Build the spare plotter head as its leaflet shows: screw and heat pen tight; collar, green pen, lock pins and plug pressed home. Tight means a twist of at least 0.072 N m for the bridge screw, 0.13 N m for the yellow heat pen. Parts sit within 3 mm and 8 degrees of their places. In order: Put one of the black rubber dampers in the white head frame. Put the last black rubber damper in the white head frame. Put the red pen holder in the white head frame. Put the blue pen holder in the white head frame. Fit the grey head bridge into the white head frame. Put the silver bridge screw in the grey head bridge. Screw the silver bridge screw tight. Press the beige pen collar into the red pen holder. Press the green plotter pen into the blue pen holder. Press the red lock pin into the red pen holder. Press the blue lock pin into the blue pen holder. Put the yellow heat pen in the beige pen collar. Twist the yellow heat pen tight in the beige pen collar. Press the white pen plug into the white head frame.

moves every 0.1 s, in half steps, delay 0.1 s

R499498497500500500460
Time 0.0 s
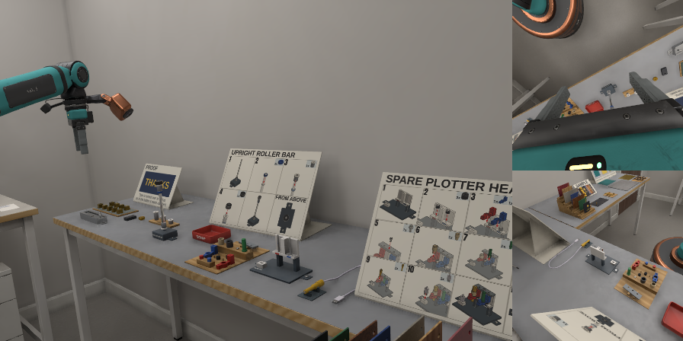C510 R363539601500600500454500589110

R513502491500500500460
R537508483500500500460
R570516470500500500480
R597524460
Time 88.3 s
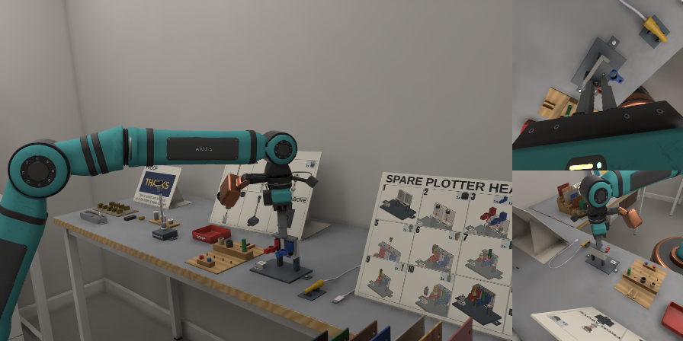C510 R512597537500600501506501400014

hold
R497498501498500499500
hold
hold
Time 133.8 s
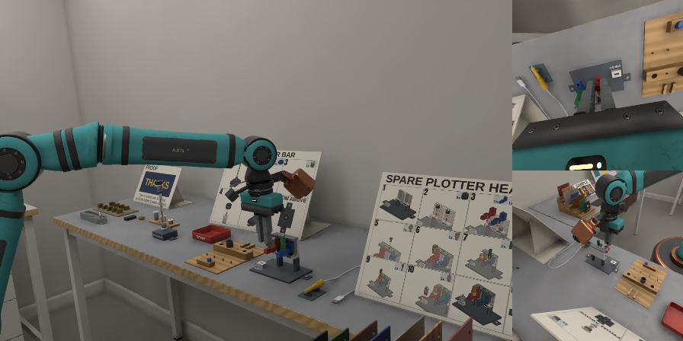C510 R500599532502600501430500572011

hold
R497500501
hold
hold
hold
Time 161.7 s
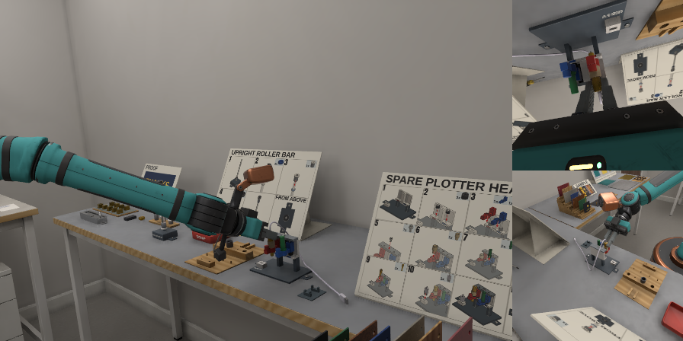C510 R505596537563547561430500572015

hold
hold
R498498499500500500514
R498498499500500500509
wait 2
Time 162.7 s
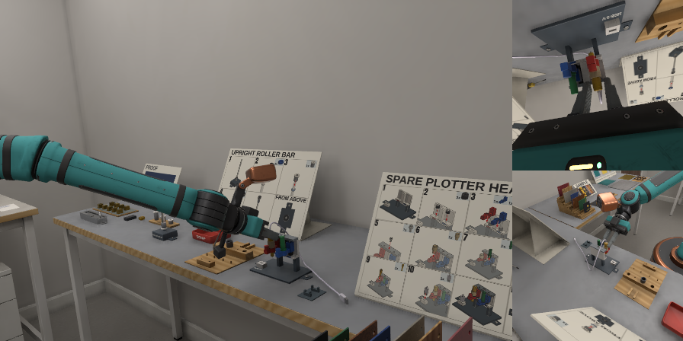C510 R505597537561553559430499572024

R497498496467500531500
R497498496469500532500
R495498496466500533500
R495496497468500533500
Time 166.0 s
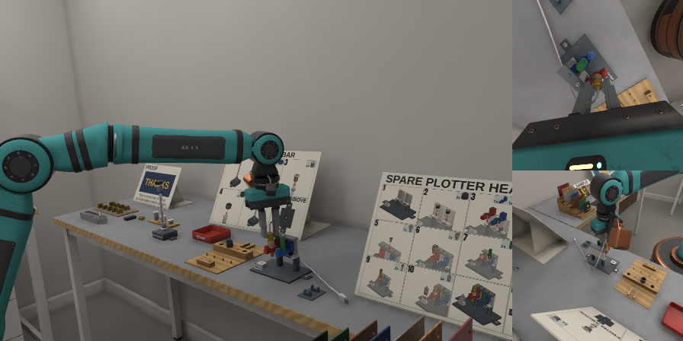C510 R504596536500600500406500467018

hold
R498498499500500500496
hold
R498500499
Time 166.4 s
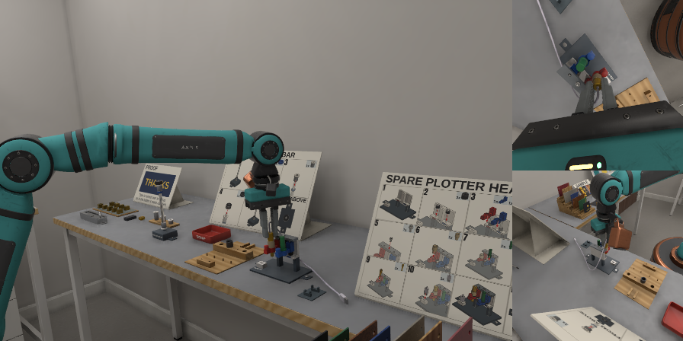C510 R504596536500600500406500467015

R497504501
R497506501500508500500
R497506501500522500500
R498506499500536500500
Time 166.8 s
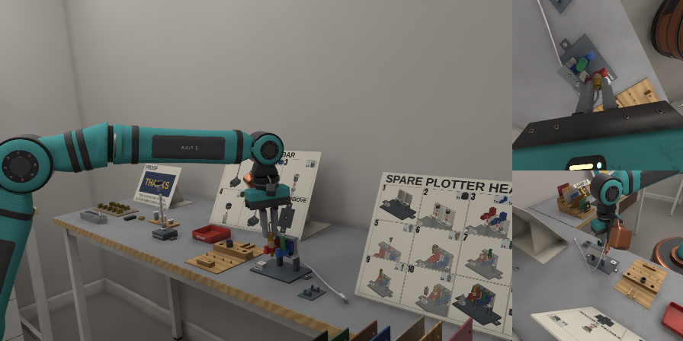C510 R504597536500600500405500468015

R498506499500542500500
R498506499500544500500
R498506499500544500500
R498506499500560500500
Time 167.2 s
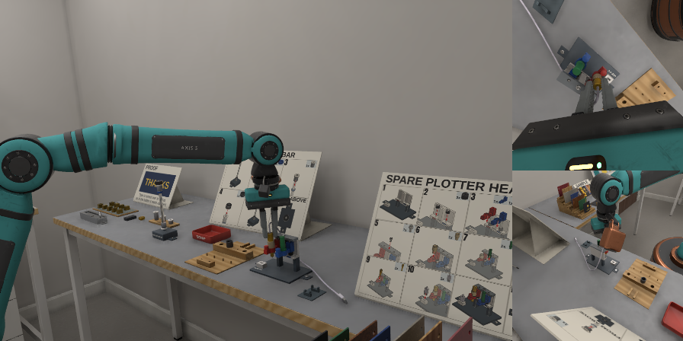C510 R504597536500600501401500489015

R498506499500590500500
R497506501498616499500
R497506501498630499500
R499506502498632499500
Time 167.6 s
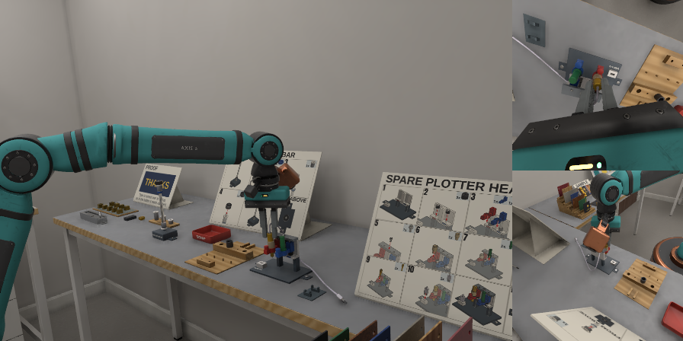C510 R504597536500600501406500535015

R500504500500634500500
R500504500500634500500
R498504499500634500500
R498504499498634499500
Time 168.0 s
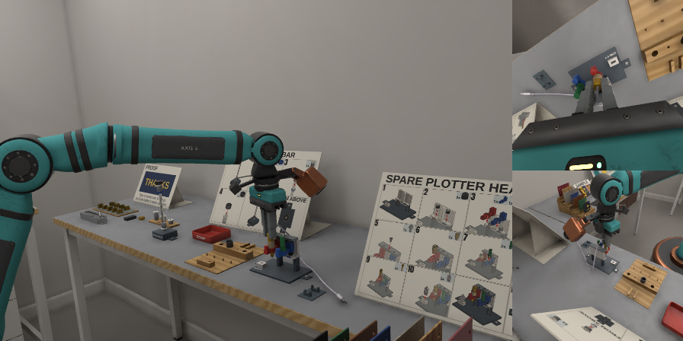C510 R504597536500600501468499595015

R498504499498634499500
R498504499497634501500
R498504499497634501500
R498504499497634501500
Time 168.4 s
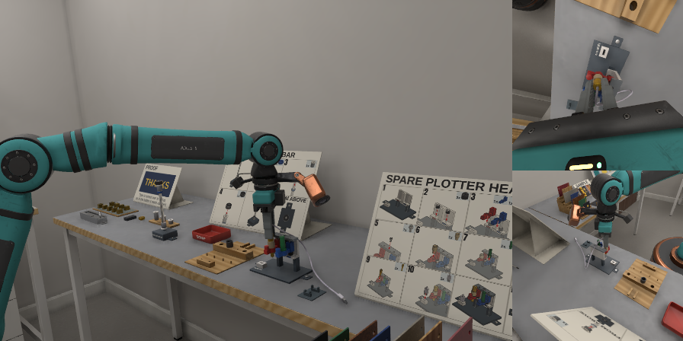C510 R504597536500600501536499593015

R498504499497634501500
R498504499499634502500
R498504499499634502500
R498504499499634502500
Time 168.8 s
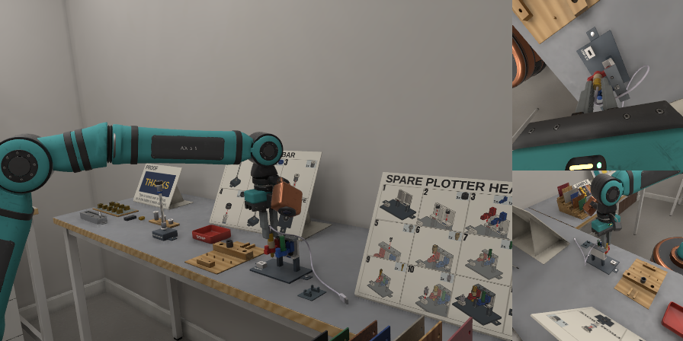C510 R504597536500600500592499540015

R498504499499634502500
R498504499499634502500
R498504499499634502500
R498504499499610502500
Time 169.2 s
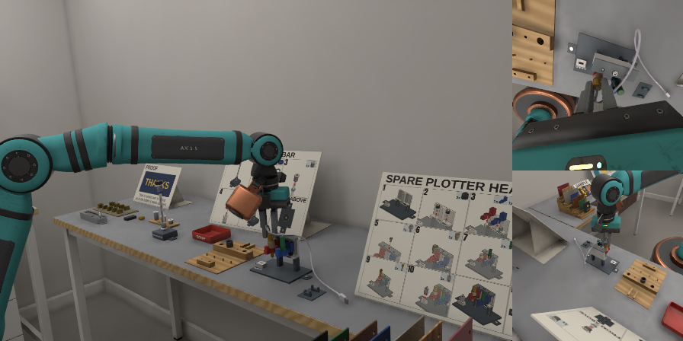C510 R504597536500600500593500462015

R498504499499568502500
hold
R497504501500508500500
hold
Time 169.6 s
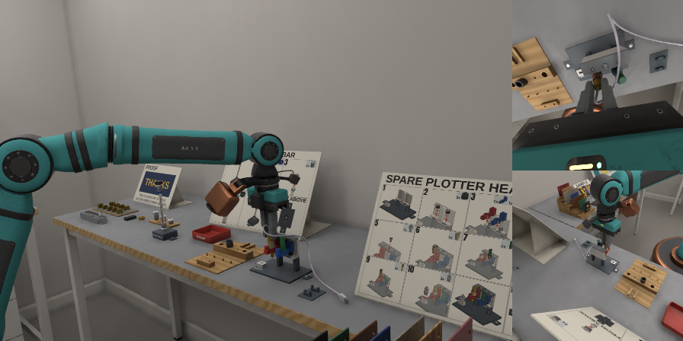C510 R504597536500600500564500423015

R497504501500502500506
R498504499500500500500
R498502499500500500515
R498498499500500500507
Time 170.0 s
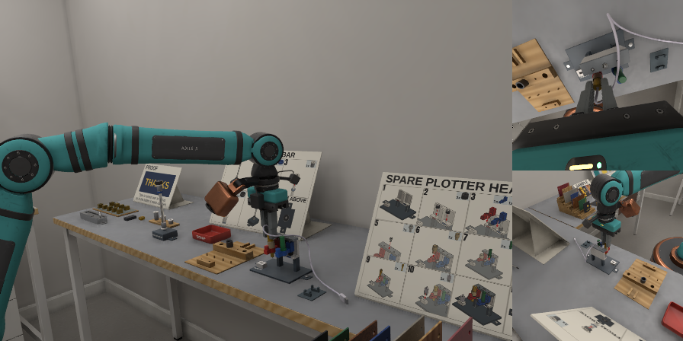C510 R504597536500600500563500422015

hold
hold
R497492501500492500500
R497492501500476500500
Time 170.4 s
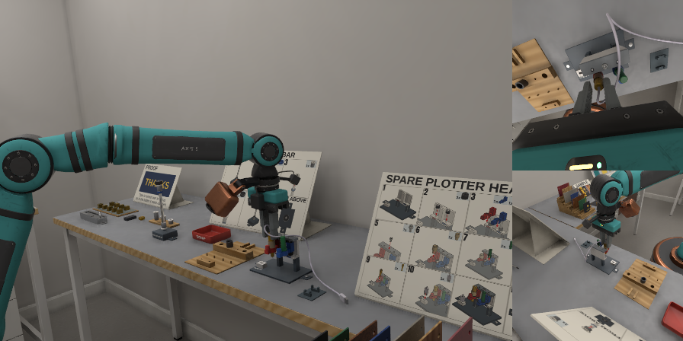C510 R504597536500600500563500422022

R497492501500448500500
R498494499500414500500
R498496499500388500500
R498496499500376500500
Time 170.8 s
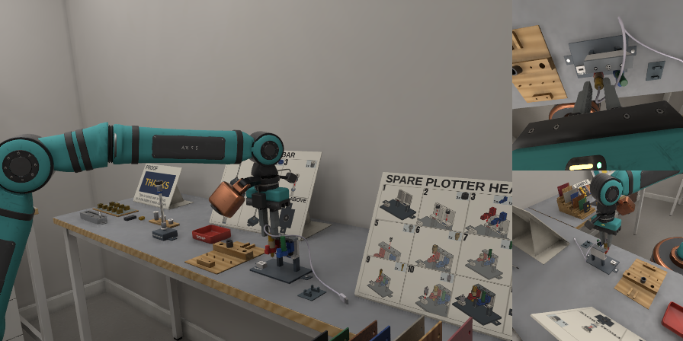C510 R504597536500600500581500441022

R497496501501372498500
R497496501501372498500
R497498501501372498500
R498498499498372499500
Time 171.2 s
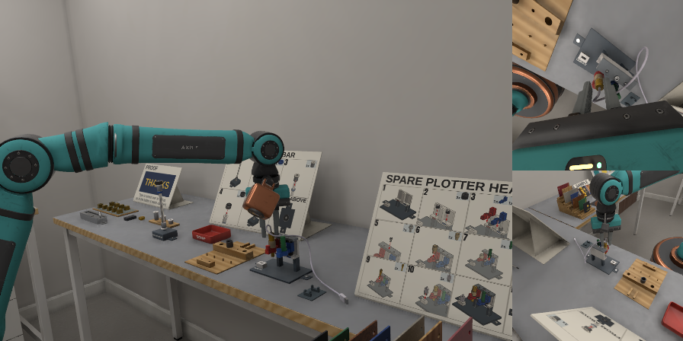C510 R504596536500600500599500512022

R498498499498372499500
R497496501501372498500
R497496501501372498500
R497498501501372498500
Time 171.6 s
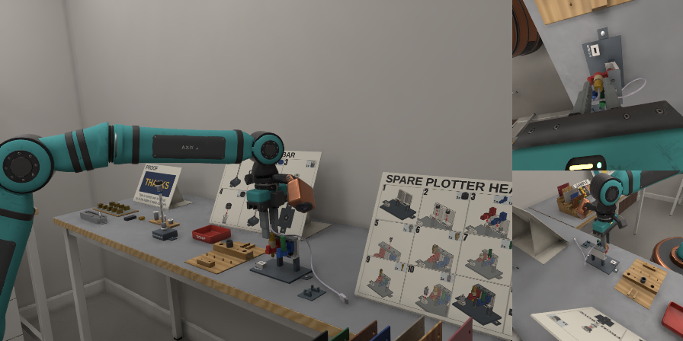C510 R504596536500600499563501578022

R498498499501372498500
R497498501500372500500
R498498499500372500500
R497498501500372500500
